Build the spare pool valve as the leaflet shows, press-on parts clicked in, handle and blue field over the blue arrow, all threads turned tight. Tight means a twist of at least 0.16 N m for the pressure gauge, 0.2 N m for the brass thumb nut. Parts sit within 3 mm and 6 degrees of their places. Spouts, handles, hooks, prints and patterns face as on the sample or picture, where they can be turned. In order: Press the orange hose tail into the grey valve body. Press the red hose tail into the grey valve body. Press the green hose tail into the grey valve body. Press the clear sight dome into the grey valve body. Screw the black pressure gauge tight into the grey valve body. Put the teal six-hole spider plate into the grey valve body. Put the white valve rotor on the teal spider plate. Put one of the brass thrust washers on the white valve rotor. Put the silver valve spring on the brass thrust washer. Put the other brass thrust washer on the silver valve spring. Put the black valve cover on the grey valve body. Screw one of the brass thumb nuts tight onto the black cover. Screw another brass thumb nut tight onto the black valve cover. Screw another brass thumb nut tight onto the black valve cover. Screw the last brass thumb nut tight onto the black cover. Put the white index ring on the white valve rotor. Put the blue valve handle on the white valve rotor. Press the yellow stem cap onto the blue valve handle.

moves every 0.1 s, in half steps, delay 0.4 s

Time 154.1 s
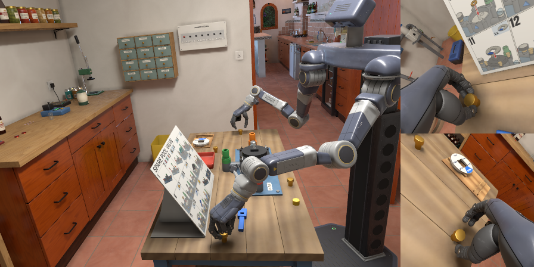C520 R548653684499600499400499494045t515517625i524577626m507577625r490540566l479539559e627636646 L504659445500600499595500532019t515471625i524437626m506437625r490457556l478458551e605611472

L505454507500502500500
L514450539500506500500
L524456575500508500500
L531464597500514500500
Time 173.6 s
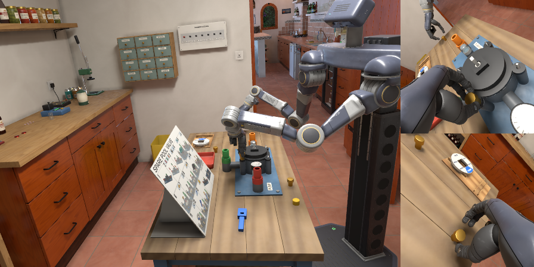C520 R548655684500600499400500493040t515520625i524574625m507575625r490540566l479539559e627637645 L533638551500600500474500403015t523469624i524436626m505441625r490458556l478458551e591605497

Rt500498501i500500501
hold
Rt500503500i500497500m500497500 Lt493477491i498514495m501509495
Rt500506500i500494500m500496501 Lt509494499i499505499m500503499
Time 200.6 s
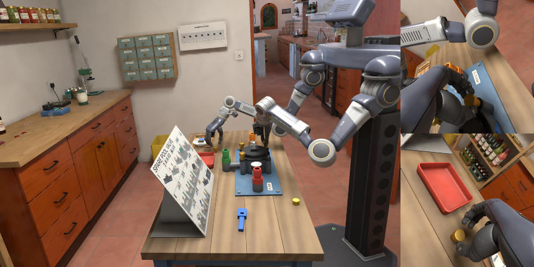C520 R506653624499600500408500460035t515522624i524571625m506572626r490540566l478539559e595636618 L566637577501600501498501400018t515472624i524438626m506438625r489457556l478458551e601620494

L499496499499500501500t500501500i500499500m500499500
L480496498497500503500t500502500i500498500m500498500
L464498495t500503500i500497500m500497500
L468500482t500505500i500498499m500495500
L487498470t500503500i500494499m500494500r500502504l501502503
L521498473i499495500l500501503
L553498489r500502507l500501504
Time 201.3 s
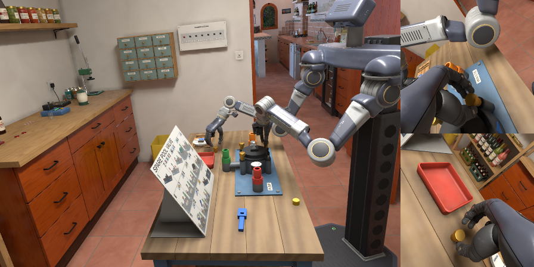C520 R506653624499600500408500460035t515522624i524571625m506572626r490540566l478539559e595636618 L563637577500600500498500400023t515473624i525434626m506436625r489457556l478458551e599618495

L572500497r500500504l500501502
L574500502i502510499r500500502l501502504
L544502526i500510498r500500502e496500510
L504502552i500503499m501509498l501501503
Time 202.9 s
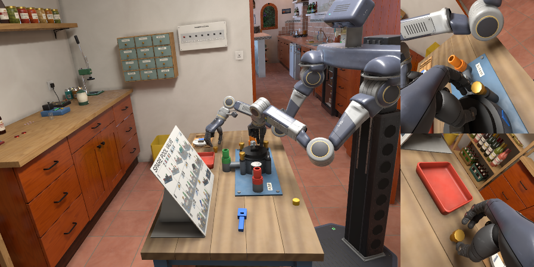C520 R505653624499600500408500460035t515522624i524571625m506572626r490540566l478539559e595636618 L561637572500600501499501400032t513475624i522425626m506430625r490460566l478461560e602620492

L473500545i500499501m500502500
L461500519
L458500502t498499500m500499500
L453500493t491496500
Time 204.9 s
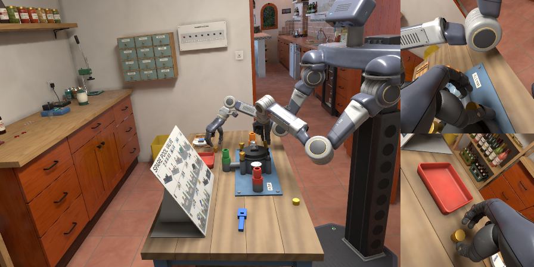C520 R506653623499600500408499460035t515522624i524571625m506572626r490540566l478539559e595635618 L564637580501600499498499400041t523486625i523430625m506430625r490460566l478461560e598617497

L570498493t503502501
L572500500i502511499
L543502527i500510499m501507499
L503500554i500502500m500508498
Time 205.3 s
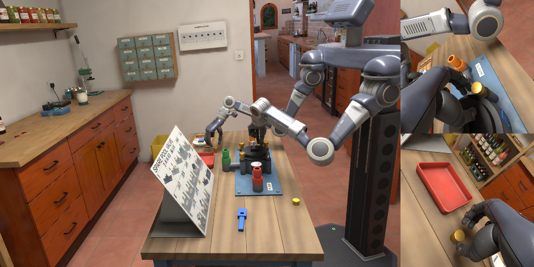C520 R505653624499600500408500460035t515522624i524571625m506572626r490540566l478539559e595636618 L561637573500600501499501400033t512475624i522424626m506430625r490460566l478461560e602620492

L474500544i500499500m500502500
L460500518
L456500504e479478505
L456500495t490496499
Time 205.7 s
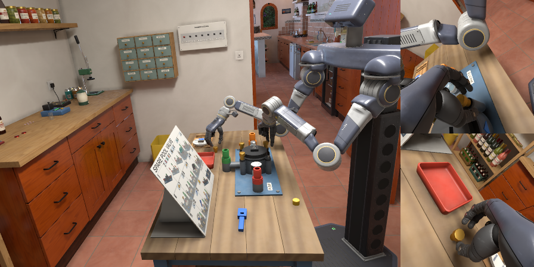C520 R506653623499600500408499460035t515522624i524571625m506572626r490540566l478539559e595636618 L572637577500600500498500400031t515477625i524432625m506429625r490460566l478461560e603621495

L472500483t488490499
L496500475t492490498
L507500477t499498500
Lt502501500
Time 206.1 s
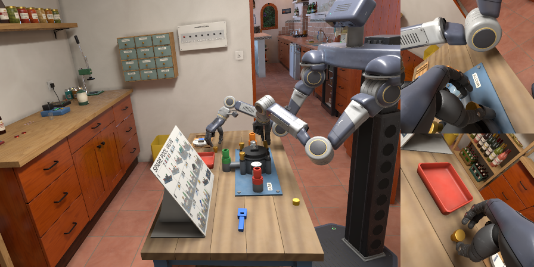C520 R506653623499600500408499460035t515522624i524571625m506572626r490540566l478539559e595636618 L564638580501600499498499400041t523486625i524430625m506430625r490460566l478461560e598617497

hold
L501498499
L498498496
L489498482
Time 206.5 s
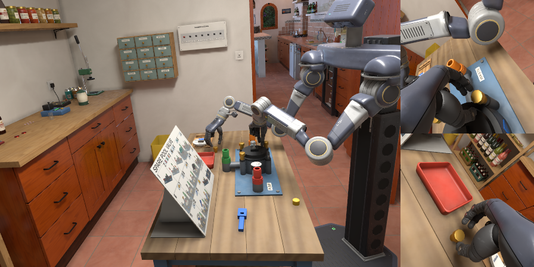C520 R506653624499600500408500460035t515522624i524571625m506572626r490540566l478539559e595636618 L562638577501600500498500400030t512475624i524430625m506430625r490460566l478461560e600618495

L487498470
L514498475
L548500489
L569500495
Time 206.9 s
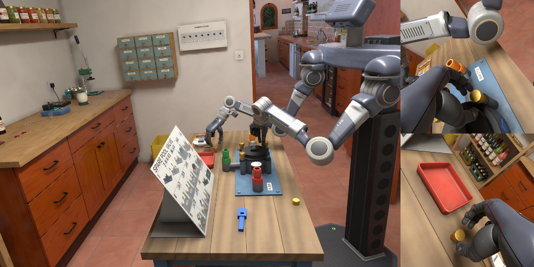C520 R506653624499600500408500460035t515522624i524571625m506572626r490540566l478539559e595636618 L561638576501600500498500400032t515477624i524430625m506430625r490460566l478461560e600618494

L572500500i501511499
L544502526i500511499
L503502554i500502500m501509498
L474500547m500502499
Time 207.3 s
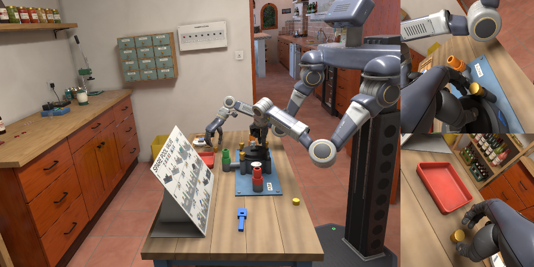C520 R505653624500600500408500460035t515522624i524571625m506572626r490540566l478539559e595636618 L565637573500600501499501400037t515477624i523420626m506428626r490460566l478461560e604622491

L461500519i500498500
L458498502m500499500
L454500494t490496499e484480499
L460500467t488490499
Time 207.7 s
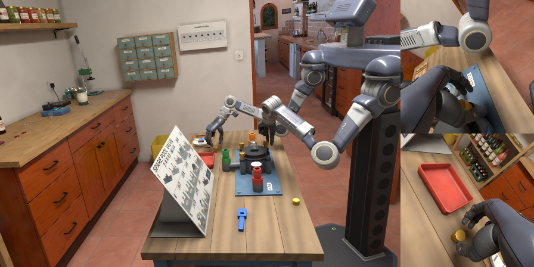C520 R506653623499600501408499460035t515522624i524571625m506572626r490540566l478539559e595636617 L570638580500600500498500400031t515477624i524432625m507431625r490460566l478461560e601620496

L481500443t493489499
L517500454t499497500
L551498482t502501500
L570498493
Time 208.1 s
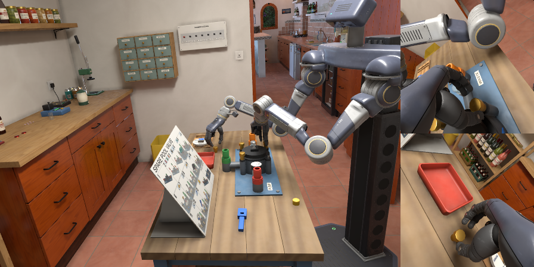C520 R506653623499600500408499460035t515522624i524571625m506572626r490540566l478539559e595635618 L561638580501600500498500400035t516480624i524430625m507430625r490460566l478461560e599617496

L572500500i502510499
L545502527i500510499
L504500552i500502500m500508498
L474500544
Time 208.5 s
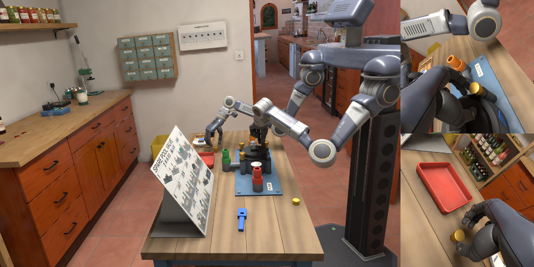C520 R505653624499600500408500460035t515522624i524571625m506572626r490540566l478539559e595636618 L564638573500600501499501400036t514475624i523421626m506428626r490460566l478461560e604621491

L461500519m499500500
L456498504i500499500m500499500
L453500493t490497500
L457500464t485495500
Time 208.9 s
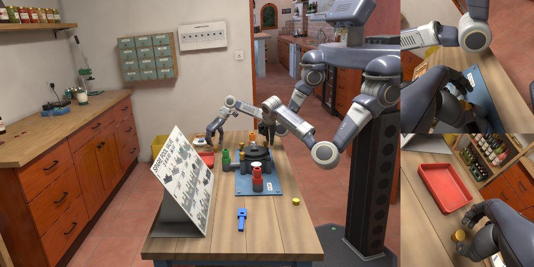C520 R506653623499600501408499460035t515522624i524571625m506572626r490540566l478539559e595635617 L570638580500600500498500400031t515476624i524431625m506430625r490460566l478461560e601620496

L473500443t485489499e508500464
L514500454t497496499
L553496480t501500500
L572498495
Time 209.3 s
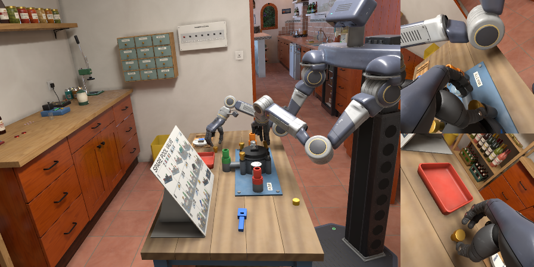C520 R506653623499600500408499460035t515522624i524571625m506572626r490540566l478539559e595635618 L562638579501600500499500400037t519482625i524430625m506430625r490460566l478461560e599618496

L584500502t502501500i503506499
L559500512t501501500i502513498
L534502528i500512498m504507499
L481498521i500502500m501505499
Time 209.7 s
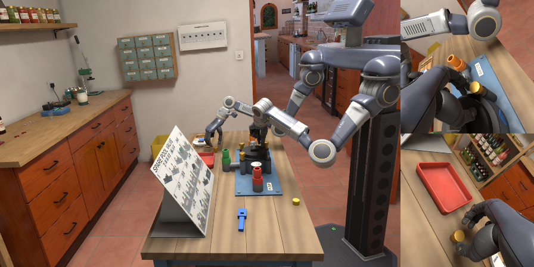C520 R505654624500600500408500460035t515522624i524571625m506572626r490540566l478539559e595636618 L563638572499600501500501400036t513476624i520420626m506429625r490460566l478461560e604621491

L458502508i500498501m500501500
L469502502
hold
hold
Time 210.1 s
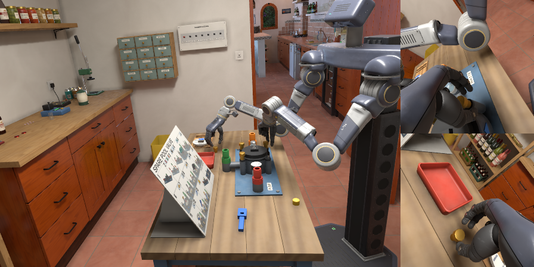C520 R507652623499600500408499460035t515522624i524571625m506572626r490540566l478539559e595636617 L571637576500600500498500400030t515477624i524432624m506429625r490460566l478461560e603621493

hold
hold
hold
hold
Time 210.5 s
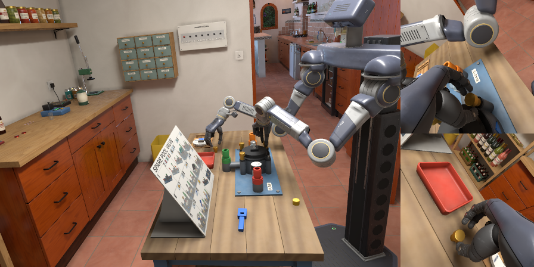C520 R505653624499600500408500460035t515522624i524571625m506572626r490540566l478539559e595635618 L565638577501600500498500400032t515477624i524430625m506430625r490460566l478461560e602620494

L501500499
hold
hold
hold
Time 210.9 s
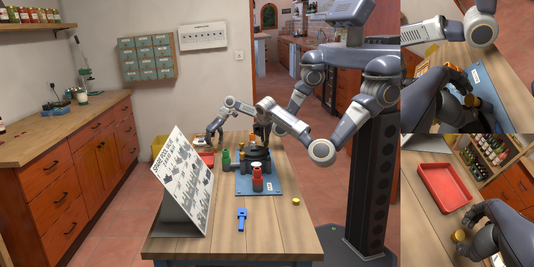C520 R506653624499600500408500460035t515522624i524571625m506572626r490540566l478539559e595635618 L566638577501600500498500400032t515477624i524430625m506430625r490460566l478461560e602620494

L501500499500502500500t500496500i500505500m500504500
L501500499500506500500
L503498500500508500500t500496500i500506500m500505500
L503498500500506500500t500496500i500506500m500504500
L501498499500508500500t500499500i500505500m500504500
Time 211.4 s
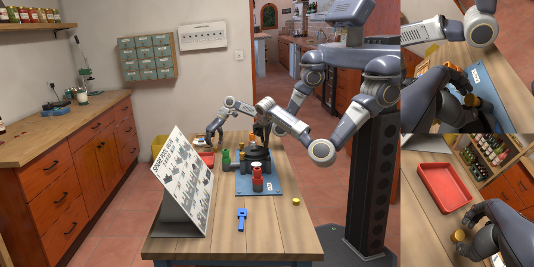C520 R506653624499600500408500460035t515522624i524571625m506572626r490540566l478539559e595635618 L566638577501600500497500400030t515476624i524431626m506431625r490460566l478461560e602620494

L503498497500512500500t500501500i500501500m500505500
L503498497500522500500m500505500
L503500497500536500500t501493498i499506498m500502499l501500499
L503500497500554500500t502480494i498513496m500507496r500500497l501499498
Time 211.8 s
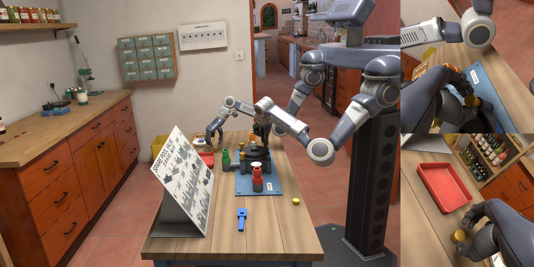C520 R506653624499600500408500460035t515522624i524571625m506572626r490540566l478539559e595635618 L566638577501600500492500400021t515473625i524436626m506436625r490460566l478461560e601619495

L503500497500570500500t503469489i497518494m499513493l501500497
L504500498501578501500t503468487i497520493m499514493r500500497l501500497e460448542
L505498497500582500500t500469487i497521492r500500497l501500497
L505498497500582500500t497470487r500500497
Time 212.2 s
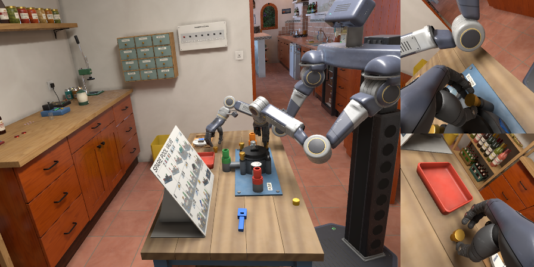C520 R506653624499600500408500460035t515522624i524571625m506572626r490540566l478539559e595635618 L565638577501600500465500406019t516471624i524436626m506438625r490460566l479461559e597615498

L507498495500578500500t494471488r500500497l500500498
L507498495500564500500t492471488r500500497l500500498
L505498494499548499500
L507498493499526499500t489471487i495522491m502508495r500499497l500499498
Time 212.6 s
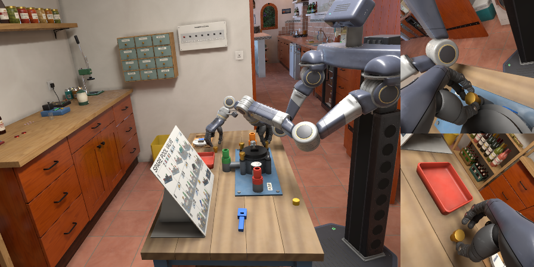C520 R505653624499600500408500460035t515522624i524571625m506572626r490540566l478539559e595635618 L565638577500600500419500442015t523469623i525436626m504441624r490460562l479461555e589604509

hold
L505498491499504501500t487471487i496523491m502507496l500499498
hold
Lt485472487i497525491r500499499l500499499
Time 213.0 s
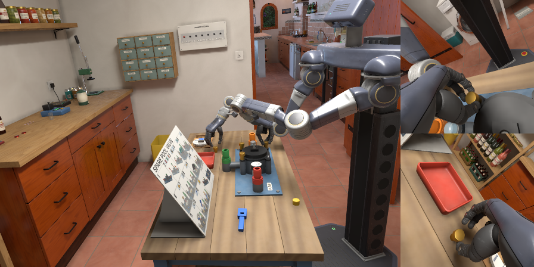C520 R506653624499600500408500460035t515522624i524571625m506572626r490540566l478539559e595636618 L565638578501600501404501473014t524468623i525435626m504444623r490460559l479461553e587598517

R503498497
R503508497 L507498490
R505518497500498500500 Lt504477491i496527489m500509496r500498499l500499500
R503522497 Lt514485495i498520493m499510496
